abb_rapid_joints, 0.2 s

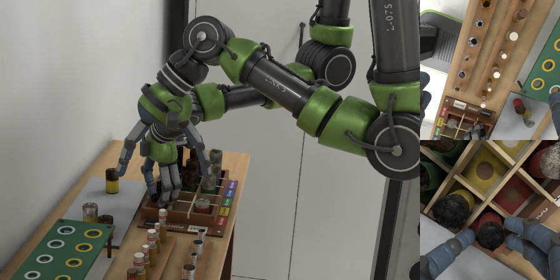R joints -34 -5 91 -40 -81 -95, 416 -77 51, 0 0 -100, -70 72 0, 33, tips 0 -26 145, 12 24 146, -12 24 146. L joints -20 -22 134 -22 -79 -147, 360 162 223, 0 0 -100, 96 26 0, 126, tips 0 75 145, 12 -74 147, -12 -74 147. Torso joints 820. Base. Camera 160 1187 675, 11 -93 -36, -99 -14 5
T_ROB_R: MoveAbsJ [-34.2,-4.8,90.8,-40.0,-80.5,-94.8], vmax, fine, tool0;
T_ROB_R: g_MoveTo 32.6;
T_ROB_R: Set_thumb [0.0,-25.5,145.2];
T_ROB_R: Set_index [11.5,24.1,146.0];
T_ROB_R: Set_middle [-11.5,24.3,146.4];
T_ROB_L: MoveAbsJ [-20.3,-21.9,134.4,-22.3,-79.2,-146.9], vmax, fine, tool0;
T_ROB_L: g_MoveTo 126.1;
T_ROB_L: Set_thumb [0.0,75.2,145.4];
T_ROB_L: Set_index [11.5,-74.1,146.5];
T_ROB_L: Set_middle [-11.5,-74.1,146.5];
Set_torso [820.5];
Set_base [0.0,0.0,0.0];

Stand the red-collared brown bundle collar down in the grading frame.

T_ROB_R: MoveAbsJ [-34.5,-4.8,95.0,-39.5,-82.6,-98.8], vmax, fine, tool0;
T_ROB_R: g_MoveTo 33.5;
T_ROB_R: Set_thumb [0.0,-26.5,145.2];
T_ROB_R: Set_index [11.5,24.5,146.0];
T_ROB_R: Set_middle [-11.5,24.6,146.3];
